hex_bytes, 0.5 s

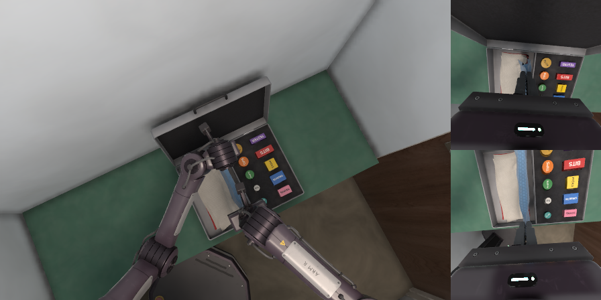R 60 1102 10, -8 98 16, 90 0 44, 2. L -23 1102 181, -8 99 15, 90 0 44, 2. Base. Camera 2110, 0 98 18, 100 0 0

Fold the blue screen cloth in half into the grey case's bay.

803802803800800800FC3803802803800800800F997FC804801
